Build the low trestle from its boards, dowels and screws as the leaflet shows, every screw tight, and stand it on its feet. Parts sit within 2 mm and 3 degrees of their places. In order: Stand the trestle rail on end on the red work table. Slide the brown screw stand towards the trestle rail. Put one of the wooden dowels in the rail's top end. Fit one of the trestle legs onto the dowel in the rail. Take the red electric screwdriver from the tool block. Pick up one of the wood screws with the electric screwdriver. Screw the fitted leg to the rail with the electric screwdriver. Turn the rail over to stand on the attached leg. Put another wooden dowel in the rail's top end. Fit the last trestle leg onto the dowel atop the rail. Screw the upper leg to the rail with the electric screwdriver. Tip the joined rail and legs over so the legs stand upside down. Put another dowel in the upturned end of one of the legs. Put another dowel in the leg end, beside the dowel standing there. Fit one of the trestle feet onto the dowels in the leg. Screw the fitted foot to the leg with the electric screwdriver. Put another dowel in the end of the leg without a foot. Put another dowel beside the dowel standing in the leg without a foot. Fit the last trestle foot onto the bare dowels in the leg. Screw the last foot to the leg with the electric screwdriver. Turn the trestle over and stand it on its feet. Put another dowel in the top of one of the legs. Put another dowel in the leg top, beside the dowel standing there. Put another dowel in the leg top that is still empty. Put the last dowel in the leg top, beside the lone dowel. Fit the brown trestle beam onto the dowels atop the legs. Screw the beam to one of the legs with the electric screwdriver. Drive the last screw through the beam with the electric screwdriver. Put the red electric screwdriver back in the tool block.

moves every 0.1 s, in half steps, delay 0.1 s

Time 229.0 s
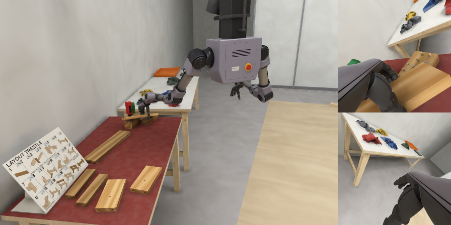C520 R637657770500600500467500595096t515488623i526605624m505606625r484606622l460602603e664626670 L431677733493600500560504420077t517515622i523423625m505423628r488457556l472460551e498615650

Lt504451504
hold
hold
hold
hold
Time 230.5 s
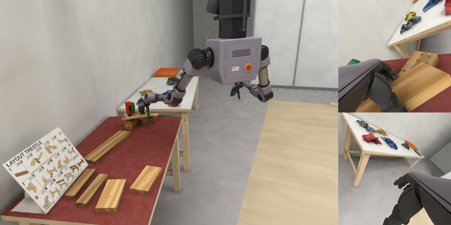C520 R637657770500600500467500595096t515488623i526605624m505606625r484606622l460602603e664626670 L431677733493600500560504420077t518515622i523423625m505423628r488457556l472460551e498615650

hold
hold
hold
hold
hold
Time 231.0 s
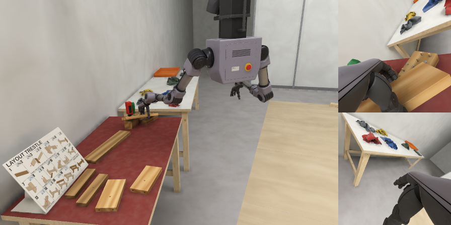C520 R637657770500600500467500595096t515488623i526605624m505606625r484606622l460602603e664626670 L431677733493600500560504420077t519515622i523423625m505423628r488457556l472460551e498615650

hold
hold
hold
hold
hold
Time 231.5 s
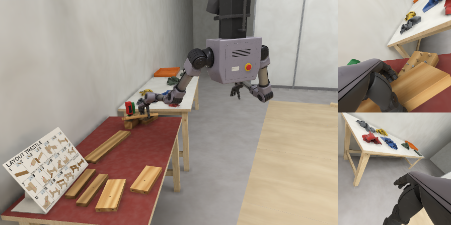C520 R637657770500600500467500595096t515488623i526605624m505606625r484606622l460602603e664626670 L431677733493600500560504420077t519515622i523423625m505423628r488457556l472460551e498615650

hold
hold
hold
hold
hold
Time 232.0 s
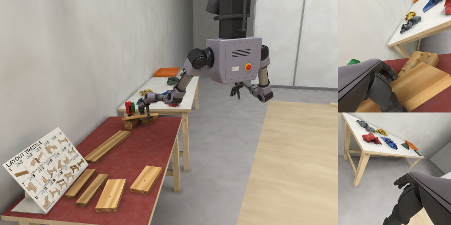C520 R637657770500600500467500595096t515488623i526605624m505606625r484606622l460602603e664626670 L431677733493600500560504420077t519515622i523423625m505423628r488457556l472460551e498615650

hold
hold
hold
hold
hold
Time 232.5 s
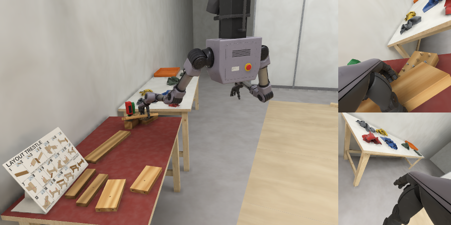C520 R637657770500600500467500595096t515488623i526605624m505606625r484606622l460602603e664626670 L431677733493600500560504420077t519514622i523423625m505423628r488457556l472460551e498615650

hold
hold
hold
hold
hold
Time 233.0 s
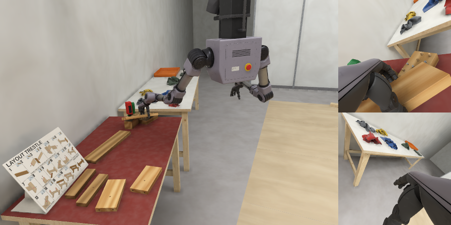C520 R637657770500600500467500595096t515488623i526605624m505606625r484606622l460602603e664626670 L431677733493600500560504420077t519514622i523422625m505423628r488457556l472460551e498615650

hold
hold
hold
hold
hold
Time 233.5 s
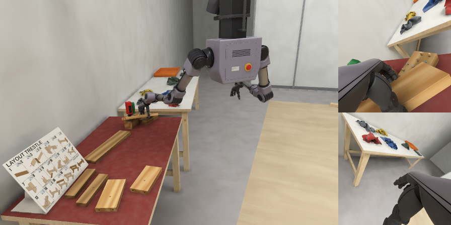C520 R637657770500600500467500595096t515488623i526605624m505606625r484606622l460602603e664626670 L431677733493600500560504420077t519514622i523422625m505423628r488457556l472460551e497615650

hold
hold
hold
hold
hold
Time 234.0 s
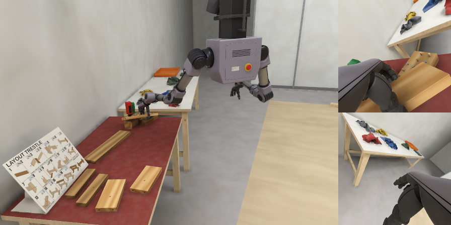C520 R637657770500600500467500595096t515488623i526605624m505606625r484606622l460602603e664626670 L431677733493600500560504420077t519514622i523422625m505423628r488457556l472460551e497615650

hold
hold
hold
hold
hold
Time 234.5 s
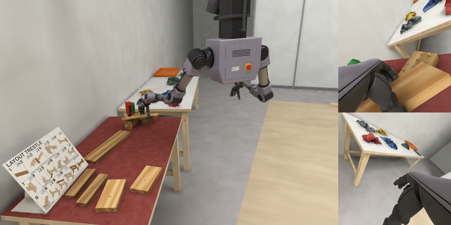C520 R637657770500600500467500595096t515488623i526605624m505606625r484606622l460602603e664626670 L431677733493600500560504420077t519514622i523422625m505423628r488457556l472460551e497615650

hold
hold
hold
hold
hold
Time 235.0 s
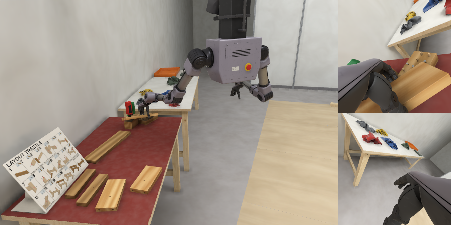C520 R637657770500600500467500595096t515488623i526605624m505606625r484606622l460602603e664626670 L431677733493600500560505420077t519514622i523422625m505423628r488457556l472460551e498615651

hold
hold
hold
hold
hold
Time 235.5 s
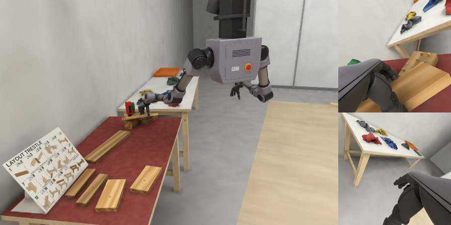C520 R637657770500600500467500595096t515488623i526605624m505606625r484606622l460602603e664626670 L431677733493600500560505420077t519514622i523422625m505423628r488457556l472460551e498615651

hold
hold
hold
L501504491
L502502489
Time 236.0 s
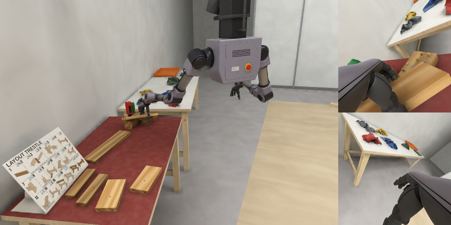C520 R637657770500600500467500595096t515488623i526605624m505606625r484606622l460602603e664626670 L431677733492600500560505420077t519514623i523422625m505423628r488457556l472460551e498615651

L506498487
L510494486
L512488485
L514486484
L514480484
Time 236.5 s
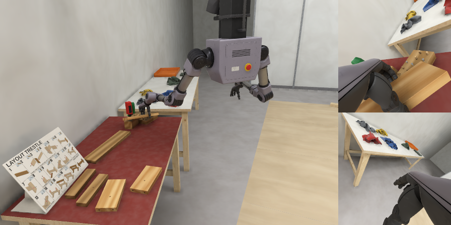C520 R637657770500600500467500595096t515488623i526605624m505606625r484606622l460602603e664626670 L433676729492600499561504421076t522513623i523421625m505422628r488457556l472460551e499618646

L515474484
L517466481
L517458481t498453503m500531486
L520448478
L523442475
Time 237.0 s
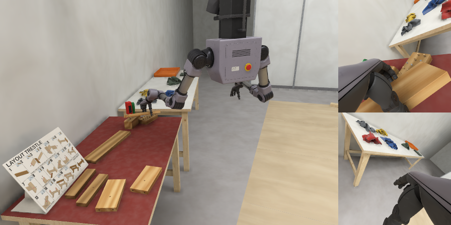C520 R637657770500600500467500595096t515488623i526605624m505606625r484606622l460602603e664626670 L437668725492600499561504421076t521513623i523421625m505422628r488457556l472460551e500622639

L523440475
L520446478
L515454484
L512466487
L506480494
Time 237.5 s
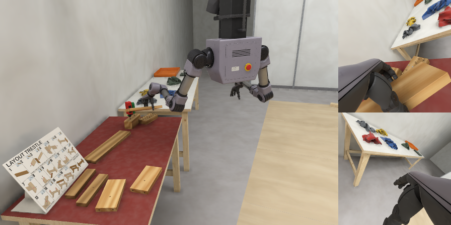C520 R637657770500600500467500595096t515488623i526605624m505606625r484606622l460602603e664626670 L442654719492600499561504421076t521513623i523421625m505422628r488457556l472460551e500624631

L501492497t498453503i499520496
hold
hold
hold
R498496501 L500494500
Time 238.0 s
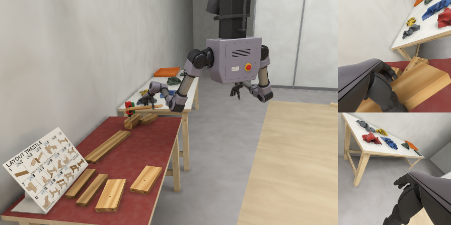C520 R637657770500600500467500595096t515488623i526605624m505606625r484606622l460602603e664626670 L443653718492600499561504421076t520513623i523421625m505422628r488457556l472460551e499624630

R498486501e500486500 L500484500e500486500
R500478500e500476500 L501476502e500476500
R500480500e499476498 L499478503e500478500
hold
hold
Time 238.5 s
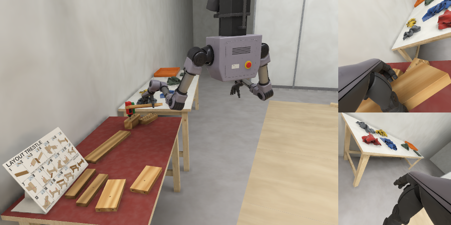C520 R637653770500600500467500595096t515488623i526605624m505606625r484606622l460602603e664623670 L443649718492600499561504421076t520513623i523421625m505422628r488457556l472460551e499620630

hold
hold
hold
B497502500
B490507501
B481513501
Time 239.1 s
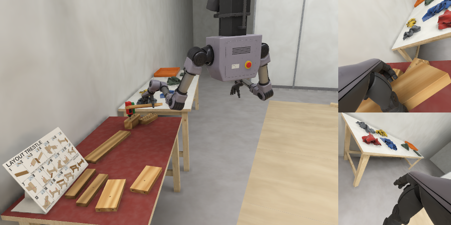C520 R637653770500600500467500595096t515488623i526605624m505606625r484606622l460602603e664623670 L443649718492600499561504421076t520513623i523421625m505422628r488457556l472460551e499620630

B472520502
B465525502
B459530503
B453534503
L499498498 B448537503
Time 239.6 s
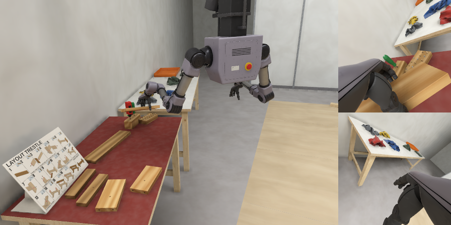C520 R631653753500600500467500594096t515488623i526605624m505606625r484606622l460602603e658623653 L437649700492600499562504421076t520513623i523421625m505422628r488457556l472460551e494620611

B445540503
B444541503
B443541504
B443540504
B446539503
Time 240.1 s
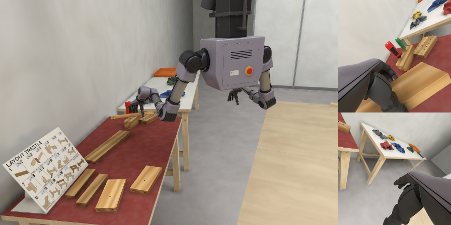C520 R619653719500600500466500594096t515488623i526605624m505606625r484606622l460602603e648623620 L426649664492600499563504422076t520513623i523421625m505422628r488457556l472460551e484620576

B449537503
B453534503
B459529503
B465525502
B474519502
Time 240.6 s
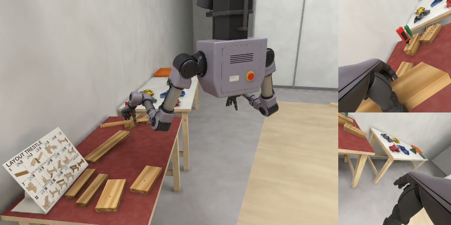C520 R609654689500600500464500593096t515488623i526605624m505606625r484606622l460602603e639623590 L416649631492600499563504423076t520513623i523421625m505422628r488457556l472460551e476620545

B481514501
B490507500
hold
hold
hold
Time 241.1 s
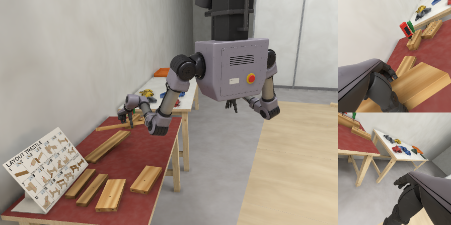C520 R606654678500600500464500593096t515488623i526605624m505606625r484606622l460602603e636623580 L413649620492600499564504423076t520513623i523421625m505422628r488457556l472460551e473620534

hold
hold
hold
hold
L515510507500502500500
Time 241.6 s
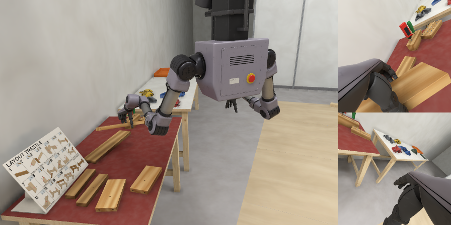C520 R606653679500600500464500593096t515488623i526605624m505606625r484606622l460602603e636623580 L414649621492600499564504423076t520513623i523421625m505422628r488457556l472460551e473620534

L531524514504506499500
L552542522506510498500
L563552526508512497500
L570556530508514497500
L572558534507516495500
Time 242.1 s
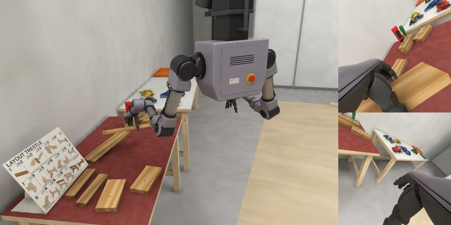C520 R606653679500600500464500593096t515488623i526605624m505606625r484606622l460602603e636623580 L425659626495600504558506419076t519513623i523421625m505422628r488457556l472460551e481623535

L574560533509514495500
L571558532509514497500
L575560532509514497500
L574558533509514497500
L563550528508512497500
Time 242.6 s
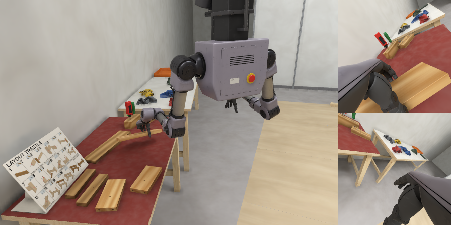C520 R606653679500600500464500593096t515488623i526605624m505606625r484606622l460602603e636623580 L444674635500599512547511413076t519513623i523421625m505422628r488457556l472460551e495626537

L553544523506512498500
L536530517504508499500
L523518511504506499500
L510506505
hold
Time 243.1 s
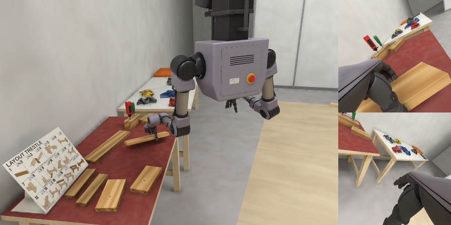C520 R606653679500600500464500593096t515488623i526605624m505606625r484606622l460602603e636623580 L455683640503599517540514410076t519513623i523421625m505422628r488457556l472460551e502626540

hold
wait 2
L498504501
L500510500
L500516500499498498500
L500520500
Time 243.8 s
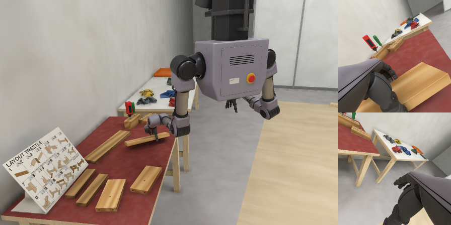C520 R606653679500600500464500593096t515488623i526605624m505606625r484606622l460602603e636623580 L455685640503599517540514410076t519513623i523421625m505422628r488457556l472460551e502626540

L498522501
L500522500498498501500
L501518502
L501514502
L498506501
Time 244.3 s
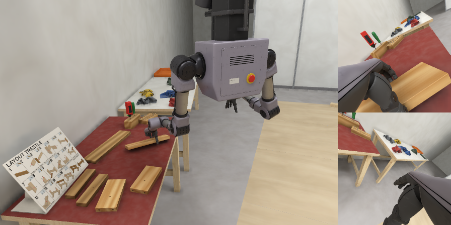C520 R606653679500600500464500593096t515488623i526605624m505606625r484606622l460602603e636623580 L455690640504599516542513410076t519513623i523421625m505422628r488457556l472460551e501626542

hold
L500500500
L500500500
hold
hold
